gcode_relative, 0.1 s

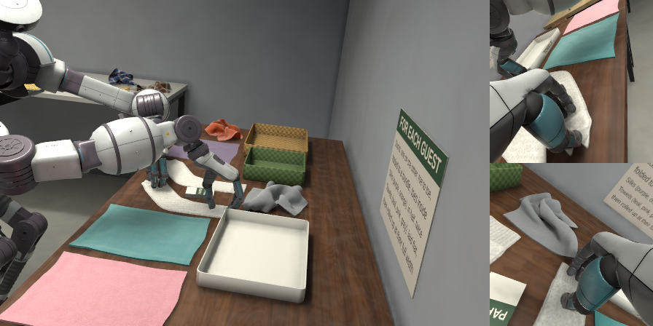R 957 -190 823, 2 -1 -100, 100 0 2, 35, tips 21 30 153, 30 86 154, 6 85 154. L 707 -73 822, 1 -2 -100, -60 80 -2, 36, tips 21 -29 153, 30 -86 154, 6 -85 155. Base. Camera 1146 -1434 1402, -10 94 -33, 99 14 9

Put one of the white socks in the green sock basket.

T1 G91 G1 X-0.9 Y0.2 Z-0.5 A0.0 B0.0 C0.0 S27.9
T1 M100 (thumb) 0.0 1.3 0.0
T1 M100 (index) 0.0 -1.3 0.0
T1 M100 (middle) 0.0 -1.6 0.0
T2 G91 G1 X0.9 Y-1.1 Z0.0 A0.0 B0.0 C0.0 S28.4
T2 M100 (index) 0.0 1.3 0.0
T2 M100 (middle) 0.0 1.5 0.0
